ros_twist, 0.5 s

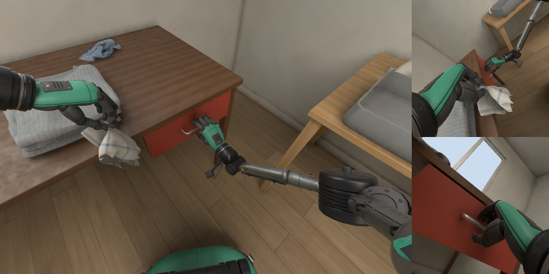R 617 -48 699, 78 48 -39, 33 21 92, 40, tips 15 19 124, 21 74 125, 4 74 125, -13 75 122, -28 77 109. L 452 172 935, 10 -14 -98, -52 83 -17, 0, tips 15 -41 123, 21 -55 125, 5 -53 124, -13 -49 122, -28 -51 109. Base. Head -8 42. Camera 160 -11 1236, 60 -10 -79, -14 -99 3

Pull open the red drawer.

right_twist: {linear: {x: 0.000, y: 0.000, z: 0.000}, angular: {x: 0.00, y: 0.00, z: 0.00}}
right_gripper: {position: 0.026}
right_thumb: {thumb_x: 0.000, thumb_y: 0.014, thumb_z: 0.000}
right_index: {index_x: 0.000, index_y: -0.017, index_z: 0.000}
right_middle: {middle_x: 0.000, middle_y: -0.017, middle_z: 0.000}
right_ring: {ring_x: 0.000, ring_y: -0.018, ring_z: 0.000}
right_little: {little_x: 0.000, little_y: -0.016, little_z: 0.000}
left_twist: {linear: {x: 0.000, y: 0.000, z: 0.000}, angular: {x: 0.00, y: 0.00, z: 0.00}}
left_gripper: {position: 0.000}
left_thumb: {thumb_x: 0.000, thumb_y: 0.000, thumb_z: 0.000}
left_index: {index_x: 0.000, index_y: 0.000, index_z: 0.000}
left_middle: {middle_x: 0.000, middle_y: 0.000, middle_z: 0.000}
left_ring: {ring_x: 0.000, ring_y: 0.000, ring_z: 0.000}
left_little: {little_x: 0.000, little_y: 0.000, little_z: 0.000}
cmd_vel: {linear: {x: 0.000, y: 0.000}, angular: {z: 0.000}}
head: {pan: 0.00, tilt: 0.00}
